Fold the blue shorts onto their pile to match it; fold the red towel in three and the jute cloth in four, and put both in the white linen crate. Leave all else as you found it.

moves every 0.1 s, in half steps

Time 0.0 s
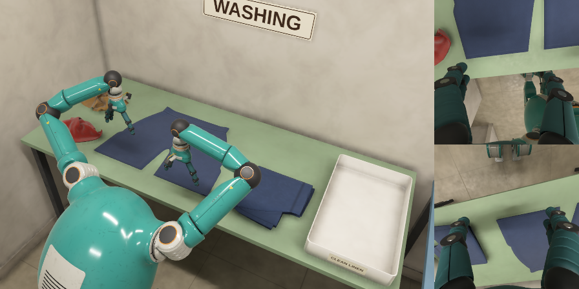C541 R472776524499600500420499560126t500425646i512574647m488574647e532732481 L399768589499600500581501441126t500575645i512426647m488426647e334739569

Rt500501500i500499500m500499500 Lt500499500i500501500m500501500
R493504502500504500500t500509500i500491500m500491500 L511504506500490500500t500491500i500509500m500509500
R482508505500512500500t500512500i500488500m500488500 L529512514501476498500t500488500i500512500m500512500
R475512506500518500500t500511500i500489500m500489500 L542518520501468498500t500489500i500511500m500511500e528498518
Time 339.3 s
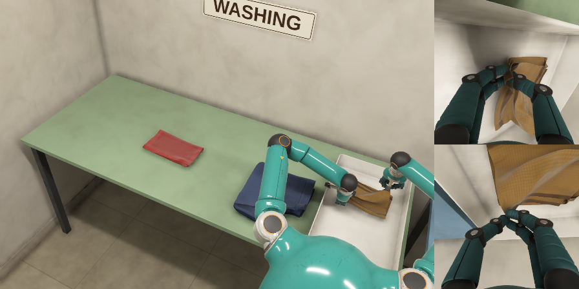C541 R695799536526592530417505556000t500495646i512508646m488506648e716754453 L646815534523586546538448577000t500508645i512494645m488495647e566740529

R510534501489504501500
R511532506489502501500
R514530509489502501500
R515530511489502501500
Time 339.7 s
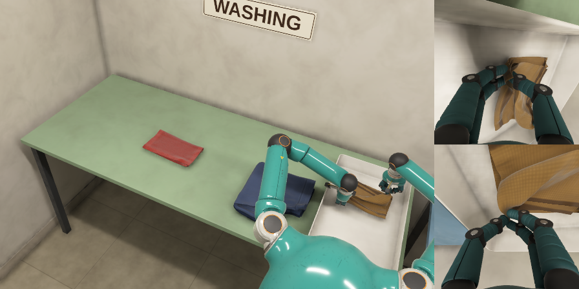C541 R698806536526594521418509557000t500495646i512508646m488506648e714757456 L646815534523586546538448577000t500508645i512494645m488495647e566740529

R517530514489504501500
R517528514489504501500
R512516508
R503506503498500499500
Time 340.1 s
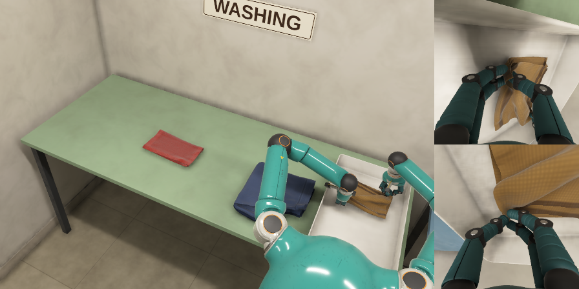C541 R701812539525596514419513558000t500495646i512508646m488506648e710760460 L646815535523586546538448577000t500508645i512494645m488495647e566740529

R502500501
hold
hold
hold
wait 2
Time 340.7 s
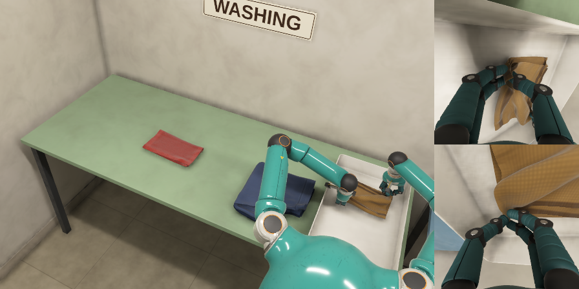C541 R701812539526596514419513558000t500495646i512508646m488506648e710760460 L646815534523586546538448577000t500508645i512494645m488495647e566740529

R504500508499498502500
R507502517497496503500
R506504519496496505500
R505504516
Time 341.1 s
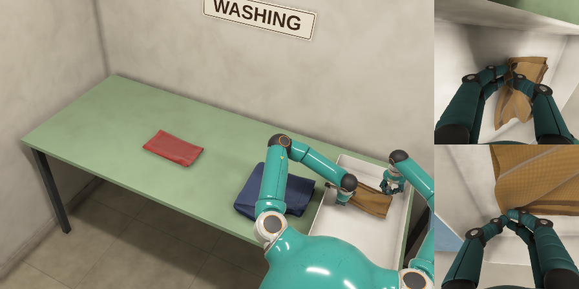C541 R702812541523596513418512556000t500495646i512508646m488506648e708761462 L646815535523586546538448577000t500508645i512494645m488495647e566740529

R506506515497498503500
R506508515497496503500
R504510514497496503500
R503512511497496503500
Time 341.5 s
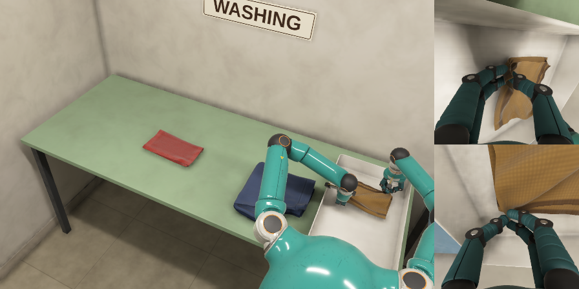C541 R703814545520597511416512554000t500495646i512508646m488506648e705762465 L646815535523586546538448577000t500508645i512494645m488495647e566740529

R503514509499496504500
R501516509499496502500
R500512506
hold
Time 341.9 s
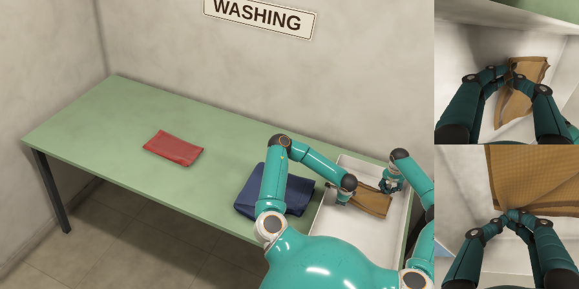C541 R703817546518598510415511551000t500495646i512508646m488506648e703764466 L646815534523586546538448577000t500508645i512494645m488495647e566740529

R502500501500500500500
hold
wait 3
Ri500493497
Rt500509494i500497498m500491495 Lt500491495i500505497m500508495
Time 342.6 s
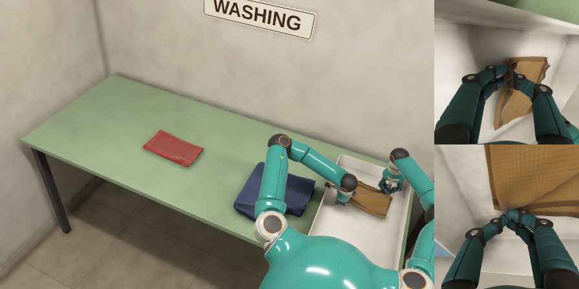C541 R703817546518598510415511551000t500495646i512508646m488506648e703764467 L646815534523586546538448577000t500508645i512494645m488495647e566740529

Rt500495498i500505500m500504498 Lt500504499i500493500m500494499
Rt500484499i500511501m500513498 Lt500514500i500484501m500484499
Rt500482500i500513501m500516499 Lt500517501i500483501m500482500
Lm500485501
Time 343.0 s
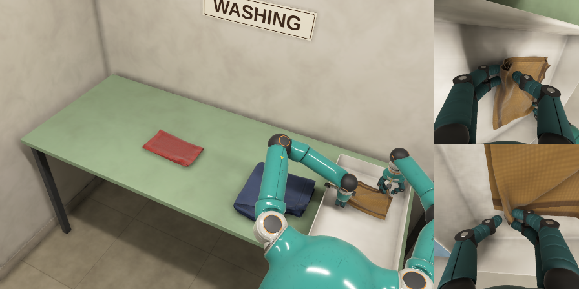C541 R703817546518598510415511551020t500481645i512518646m488517646e703764467 L646815534523586546538448577023t500521645i512480646m488481646e566740529

Rt500494500i500505500m500507500 Lt500506501i500494501m500493501
Rm500502500
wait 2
R499500502 L500498500i500501500
hold
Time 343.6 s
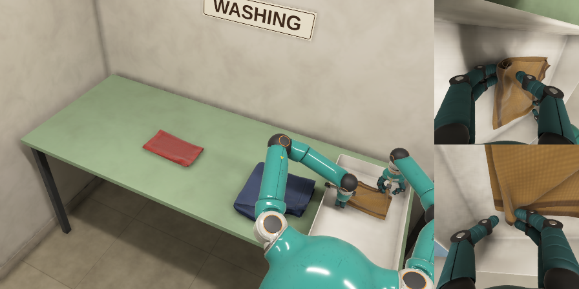C541 R703817547518598510415511551026t500478645i512521646m488521646e703764467 L646815534523586546538448577030t500524646i512477647m488477647e566740529

R499500504 L499496497
R499498504 L499494497
hold
R501498503 L500494500
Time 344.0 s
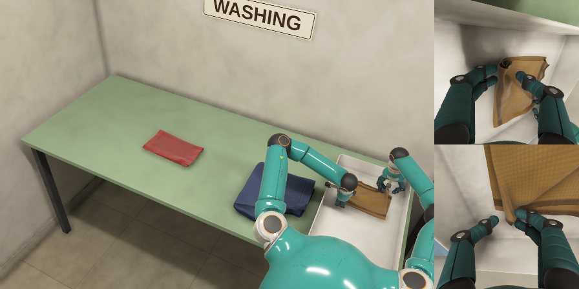C541 R703817547518598510415511551026t500478645i512521646m488521646e702764467 L646814534523586546538448577030t500524646i512477647m488477647e566739529

R501496503 L500494500
L500496500
hold
hold
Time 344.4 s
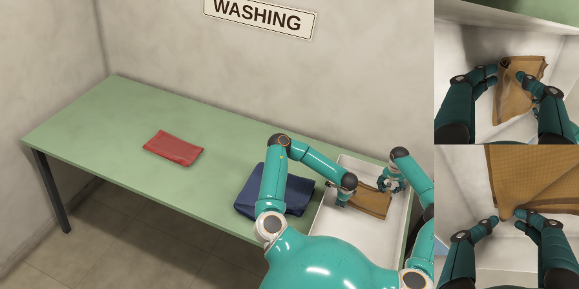C541 R703816547518598510415511551026t500478645i512521646m488521646e702763467 L646813534523586546538448577030t500524646i512477647m488477647e565739529

hold
R500492500 L499490497
R498482499 L499478497
R496472499 L499472497
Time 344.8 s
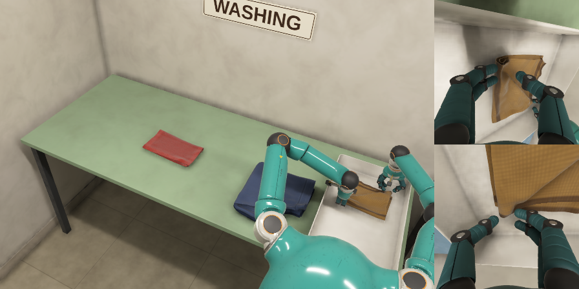C541 R703814547518598510415511551026t500478645i512521646m488521646e701762467 L645810534523586546538448577030t500524646i512477647m488477647e565738529

R496468499e496476501 L497470497
R495464496501500503500 L497468495499502504500
R492460491503500503500 L498466493496504505500
R488456486504498506500 L496462492494506506500e490476491
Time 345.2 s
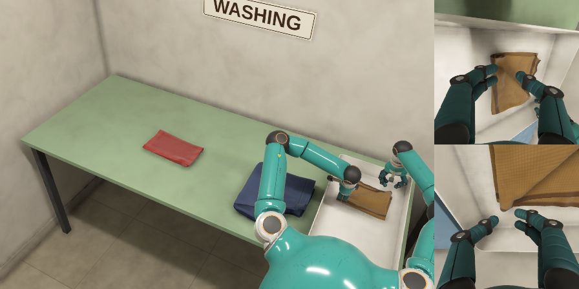C541 R702807546517598511415509551026t500478645i512521646m488521646e702758466 L645804533522587545540450577030t500524646i512477647m488477647e563734527

R485450480506498506500 L494460492494508506500
R481444475506500506500 L495456490496508507500
R479444474504500506500 L495458490496506507500
R487462483503500503500 L498472493496504505500
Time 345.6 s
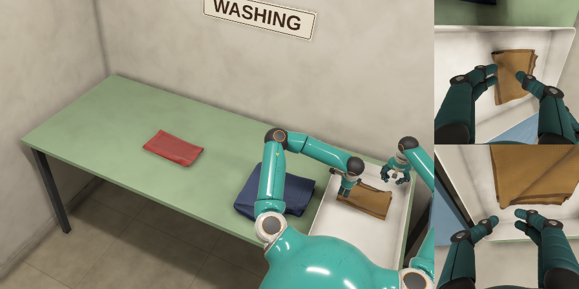C541 R698794541512598516414502551026t500478645i512521646m488521646e707753461 L644794530520590539547456576030t500524646i512477647m488477647e561730525

L499492497
hold
hold
hold
B500501500
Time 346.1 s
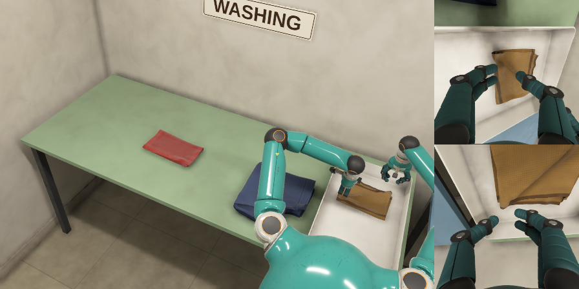C541 R698793541512598516414502551026t500478645i512521646m488521646e708752460 L644794530519590539548457576030t500524646i512477647m488477647e561729525

B500502500
B500504500
B500506500
B500508500
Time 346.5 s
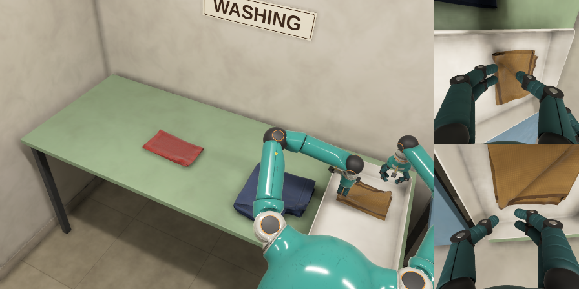C541 R696793542512598516414502551026t500478645i512521646m488521646e706752461 L642794531519590539548457576030t500524646i512477647m488477647e560729526

B499509500
B499511500
B499512500
B500514499
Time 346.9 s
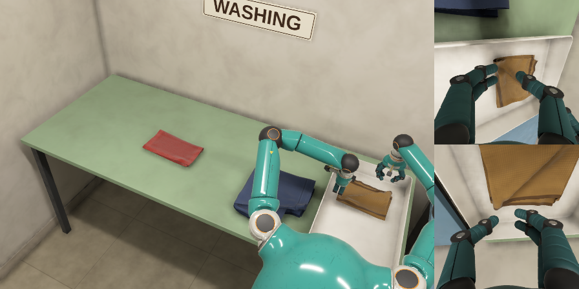C541 R693793543512598516414502551026t500478645i512521646m488521646e702752463 L639794532519590539548457576030t500524646i512477647m488477647e555729528

B500516499
B499517500
B499519500
B499520500
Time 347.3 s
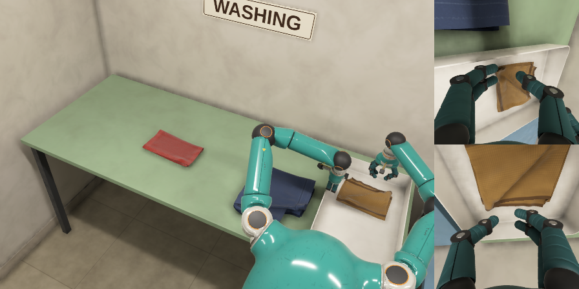C541 R686793546512598516414502551026t500478645i512521646m488521646e695752466 L632794535519590539548457576030t500524646i512477647m488477647e549729531

B499522499
B499523500
B499524500
B499526500
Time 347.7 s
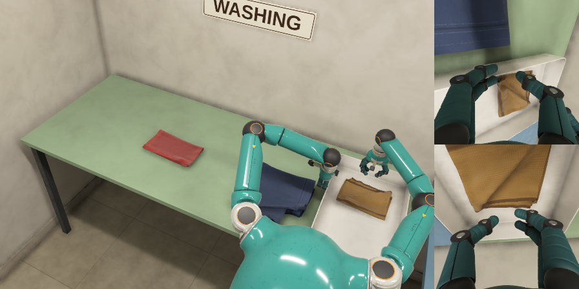C541 R676793551512598516414502551026t500478645i512521646m488521646e686752470 L622794540520590539548457576030t500524646i512477647m488477647e540729535

B499527499
B499528499
B499530499
B499531500
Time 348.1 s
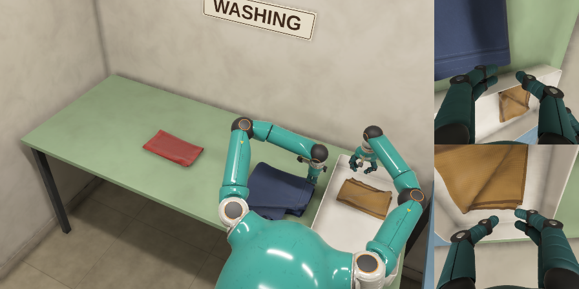C541 R666793556512598516414502552026t500478645i512521646m488521646e675752475 L612794545520590539548457576030t500524646i512477647m488477647e529729541

B499532500
B499533499
B499534499
B499535499
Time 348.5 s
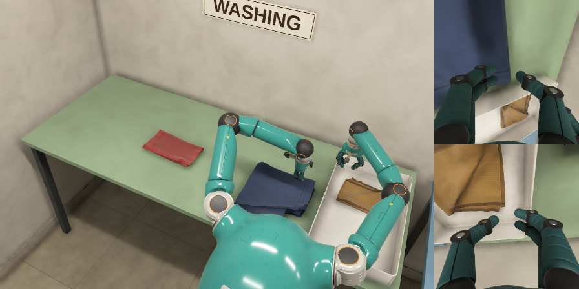C541 R653793562512598516414502552026t500478645i512521646m488521646e663752482 L599794552520590539548457576030t500524646i512477647m488477647e516729547

B498535500
B498536500
B499537499
B499538499
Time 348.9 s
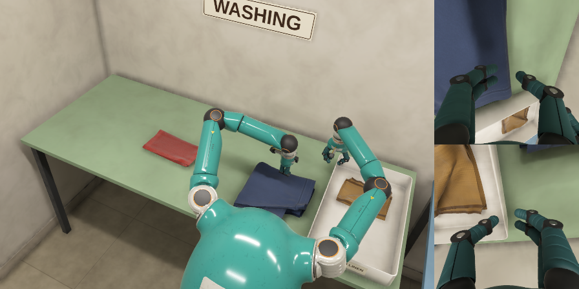C541 R639793569512598516415502552026t500478645i512521646m488521646e648752488 L585794558520590539548457576030t500524646i512477647m488477647e502729554

B498539499
B498539499
B499539499
R500500500 B499540500
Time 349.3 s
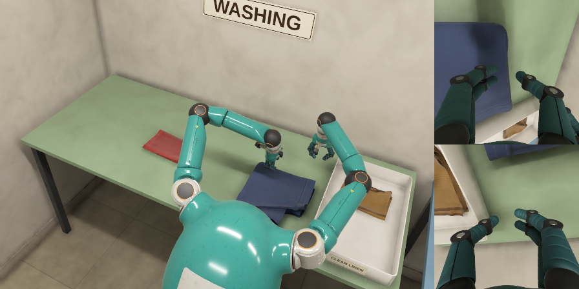C541 R624793576513598516415502552026t500478645i512521646m488521646e633752496 L569794566520590539549457576030t500524646i512477647m488477647e487729562

B498540500
B498540499
B498541499
B499541499
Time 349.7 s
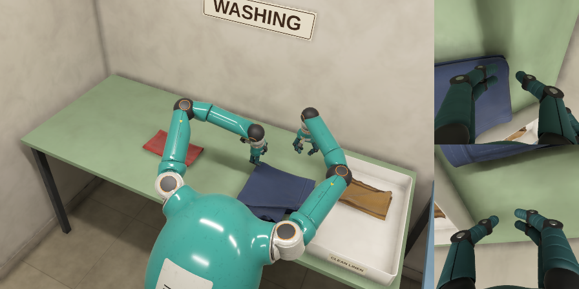C541 R608793583513598516415502552026t500478645i512521646m488521646e617752503 L554794573520590539549457576030t500524646i512477647m488477647e471729570

B499541500
B498541500
B498540499
B498540499
